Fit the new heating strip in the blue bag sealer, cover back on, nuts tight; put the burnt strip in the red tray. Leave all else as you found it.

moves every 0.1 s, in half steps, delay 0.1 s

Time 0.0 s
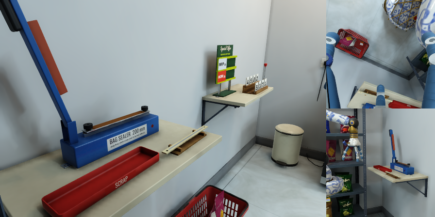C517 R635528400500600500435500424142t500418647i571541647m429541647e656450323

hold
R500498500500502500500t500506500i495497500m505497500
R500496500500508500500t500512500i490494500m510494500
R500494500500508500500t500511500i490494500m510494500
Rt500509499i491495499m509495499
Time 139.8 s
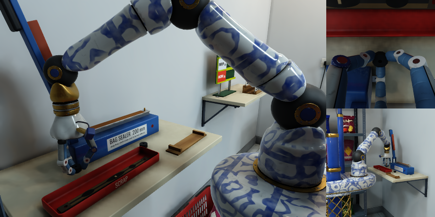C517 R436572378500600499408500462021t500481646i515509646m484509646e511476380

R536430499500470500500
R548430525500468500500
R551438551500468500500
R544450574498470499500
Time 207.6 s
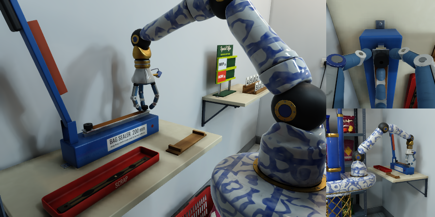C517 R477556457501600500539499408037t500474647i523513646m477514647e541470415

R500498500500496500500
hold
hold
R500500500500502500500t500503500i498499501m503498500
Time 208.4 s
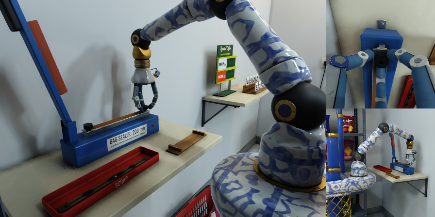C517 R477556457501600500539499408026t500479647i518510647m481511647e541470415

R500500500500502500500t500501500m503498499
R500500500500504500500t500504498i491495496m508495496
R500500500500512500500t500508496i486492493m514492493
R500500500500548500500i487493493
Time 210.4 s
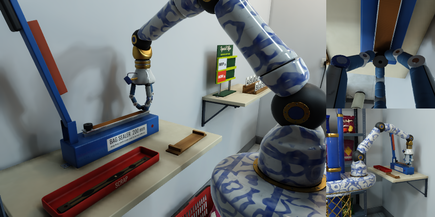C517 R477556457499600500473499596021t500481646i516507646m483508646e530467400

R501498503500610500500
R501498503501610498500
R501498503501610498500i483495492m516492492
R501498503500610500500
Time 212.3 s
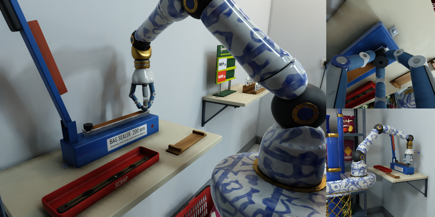C517 R477556457501600500595499470025t500480646i517509647m481510647e519471392

R500500500500472500500t500498500i501501500m499501500
R500500500499428502500t500497500i502501500m498501500
R502500501499400502500t500495500i506504499m496503499
R502500501500392500500
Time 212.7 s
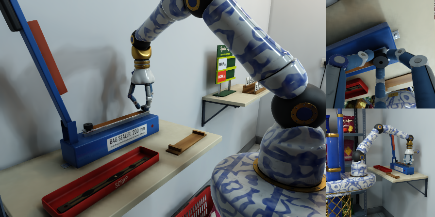C517 R477556457500600500599500515030t500477646i520510647m479511647e522470394

R500500500500390500500i504503500
R500498500499390502500m499501500
R502498501499390502500t500499501
R500500500499390502500
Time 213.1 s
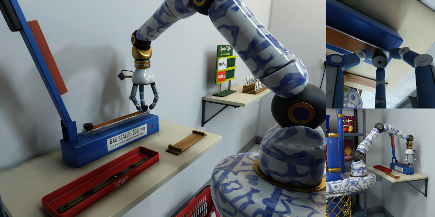C517 R477556457500600500547500589038t500474646i524513647m477513646e526468397

R500500500500388500500
R500498500500388500500
R500498500499390502500
R500500500499390502500
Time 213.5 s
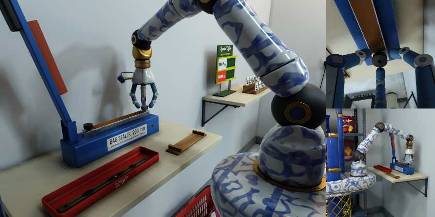C517 R477556457500600500475500597038t500473647i524513647m477513646e530468401

R502500501500390500500
R500500500500390500500e510500511
R500500500500390500500
R500500500500390500500
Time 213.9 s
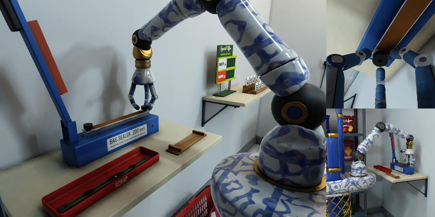C517 R477556457500600500407500537038t500473647i524513647m477513646e533467404

R502498501499390502500
R500498500499390502500
R500500500500388500500
R500500500500388500500
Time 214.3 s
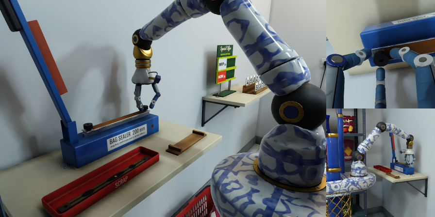C517 R477556457500600500406499466038t500473647i524513647m477513646e536468407

R500500500500390500500
R500500500500390500500
R500500500500390500500
R502500501500390500500
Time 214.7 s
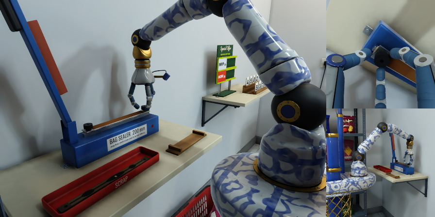C517 R477556457500600499462500407038t500473647i524513647m477513646e539469411

R503498499500390500500
R501500498499388502500
R500500500499414502500
R499500502500460500500
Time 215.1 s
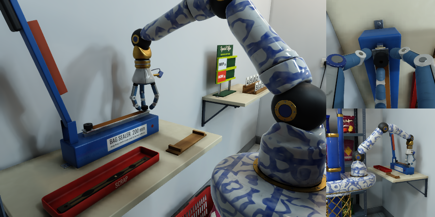C517 R477556457500600500537499407038t500473647i524513647m477513646e542469415

R500498500500490500500
hold
hold
R500500500500502500500t500506500i495497500m504498500
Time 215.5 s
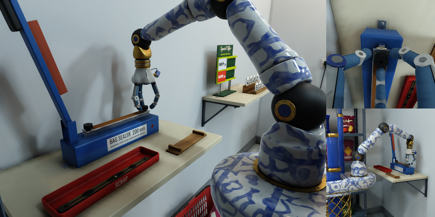C517 R477556457501600500541499409038t500473647i524513647m477513646e542470415

R500502500i491495500m509495500
R500502500500502500500t500506500i495498500
R500500500500504500500t500506500i495497500m504498500
Rt500502499i498499499m502499499
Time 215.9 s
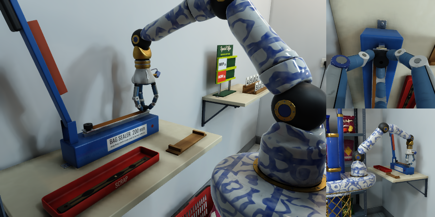C517 R477556457501600500539499408025t500480647i518510647m482510647e542470415

R499500502500502500500t500505497i492496496m507496496
R500500500500504500500t500508496i488494494m512493494
R500500500500512500500
R500498500500548500500
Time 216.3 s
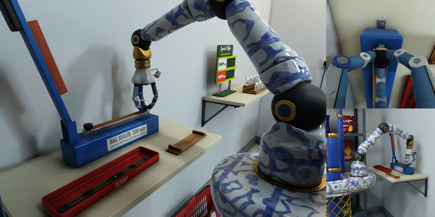C517 R477556457501600499535499406022t500482646i517509646m483510646e541470415

R500498500500588500500t500506497
R500498500501606498500t500507497i488495494m511492494
R500498500501610498500t500508496i486495493m512491493
R499498502500612500500t500509496i484494492m514490492
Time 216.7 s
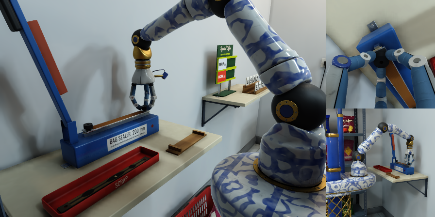C517 R477556457501600499463500407022t500482646i517508646m484511646e539469411

R499498502500610500500t500510495i483494491
R497498501500610500500
R497498501501610498500i482494491m513489492
R497498501501610498500i482495491
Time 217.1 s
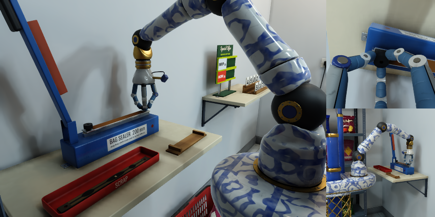C517 R477556457500600499407500464021t500482646i517508646m484510646e536468408

R496498503500612500500
R498498504502610501500
R498498504502610501500
R498498504500610500500
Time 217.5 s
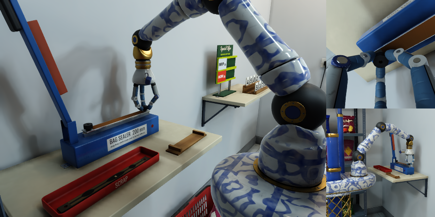C517 R477556457499600500416499554021t500481646i517507646m484509646e533467404

R498498504500612500500i483497492m513492493
R498498504500610500500
R501498503500610500500
R501498503501612498500
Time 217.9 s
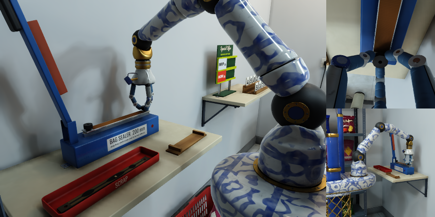C517 R477556457499600500473500596021t500481646i516507646m483508646e530468401

R501498503501610498500
R501498503500612500500
R501498503500612500500
R501498503501610498500
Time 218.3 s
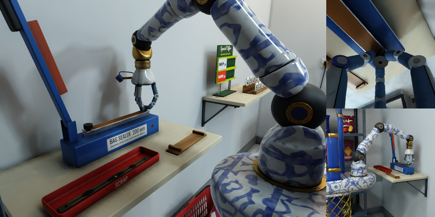C517 R477556457500600500553500585021t500481646i516508646m483509646e526468397

R499498502501610498500
R499498502503610499500
R502498501503610499500i485496493m516491492e477510478
R502498501500610500500
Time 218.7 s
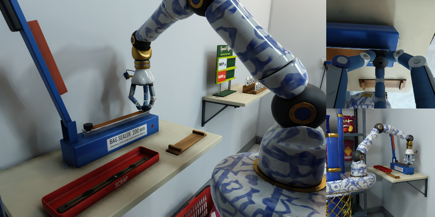C517 R477556457501600501598499518021t500482646i515509645m482509646e522470393

R500498500500604500500
R500498500500564500500
R500498500500524500500
Rt500508497i487496494m514492493
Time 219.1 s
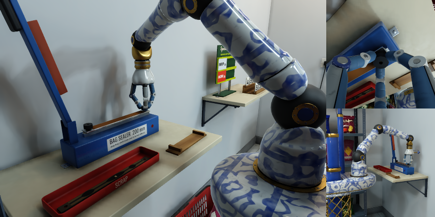C517 R477556458500600500595500469021t500482645i515509646m482509646e519472391

Rt500506497i490497495m512494494
Rt500505498i492498497m509495496
R500498500500498500500t500502499i497499499m503498499
Rt500499500i500500499m499500500
R500498500500496500500i501500500m499500500
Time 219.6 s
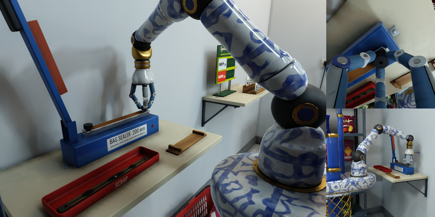C517 R477556458500600500595500469024t500481646i516510646m481510647e519472391

R500498500500488500500t500498500i501501500m499501500
R501498498500450500500t500498500i502501500m498501500
R501500498500412500500t500495500i505503500m496503500
R500500500500394500500t500495500
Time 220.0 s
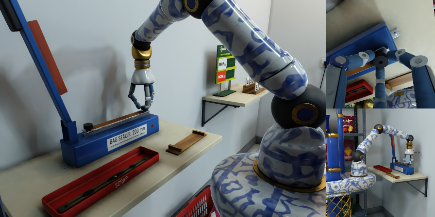C517 R477556457501600500600499505029t500478646i519511646m479511647e521471393

R500500500500390500500i504502500
R500498500499388502500t500497501m499501500
R502498501499388502500
R502500501499388502500
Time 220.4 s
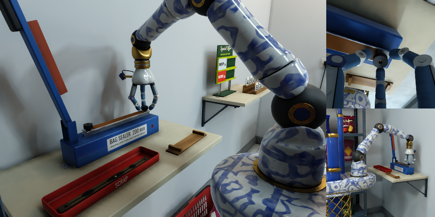C517 R477556457500600501563500577037t500474647i522513646m476513647e525469396

R500500500500390500500
R500498500500390500500
R500498500499390502500
R502500501499390502500
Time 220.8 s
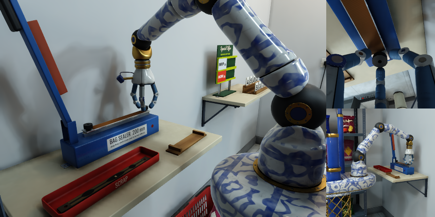C517 R477556457500600500486500599037t500473647i522513646m476513647e529468400

R502500501500390500500
R500500500500390500500
R500500500500390500500
R500500500499388502500
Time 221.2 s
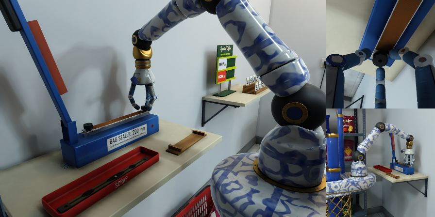C517 R477556457500600500417500556037t500473647i522513646m476513647e532468403

R500498500499388502500
R500498500500390500500
R500500500500390500500
R500500500500390500500
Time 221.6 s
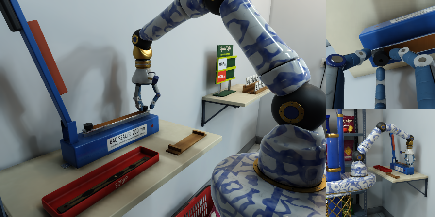C517 R477556457500600499406499466037t500473647i522513646m476513647e536468407

R500500500500390500500
R500500500500390500500
R500500500500390500500
R502500501500390500500
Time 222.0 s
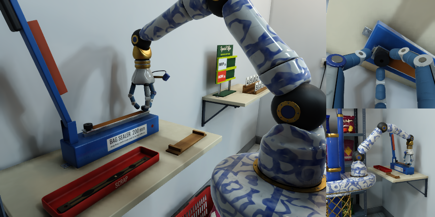C517 R477556457500600500453500412037t500473647i522513646m476513647e538469411

R500500500499390502500
R500500500499390502500
R500500500500396500500
R500500500500436500500
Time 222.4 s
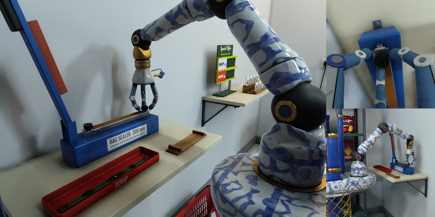C517 R477556457501600500537499407037t500473647i522513646m476513647e541470415

hold
hold
R500498500500500500500
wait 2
R503500499500502500500t500504500i499499501m503499500
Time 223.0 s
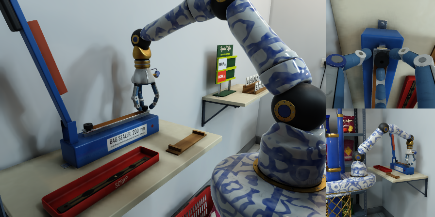C517 R477556457501600500541499409037t500473647i522513646m476513647e542470415

Rt500506500i494496501m505497500
R500500500500502500500t500506500i492495501
R499502502500502500500t500506500i495497500m505497500
R500502500500502500500t500505500i496498499m505497500
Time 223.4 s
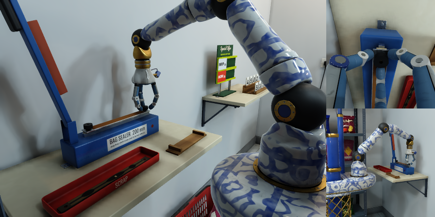C517 R477556457501600500540499408027t500479647i518510648m481511647e542470415

R500500500500504500500t500502499i496498498m503498499
R500500500500504500500t500505497i490494495m508495496
R500500500500512500500t500510495i484491492m514492492
R500500500500548500500t500512494i482490490m517491491
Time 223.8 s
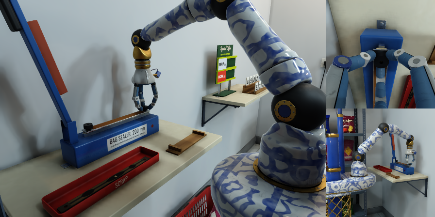C517 R477556457501600499537499407022t500482646i517509647m482510647e542470415

R500498500500588500500m516491491
R499498502500606500500t500509495i483493491m514491492
R497498501501610498500t500510495i482493490m515490491
R497498501501610498500i481493490
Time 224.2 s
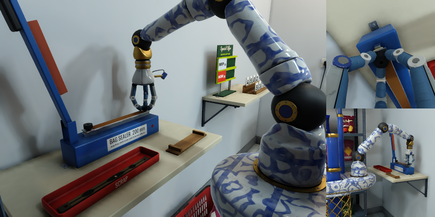C517 R477557457500600499464499407021t500483645i517508647m484510646e539469412

R497498501500612500500
R497498501502612501500i480494490m513490492
R497498501501612498500
R496498503500610500500
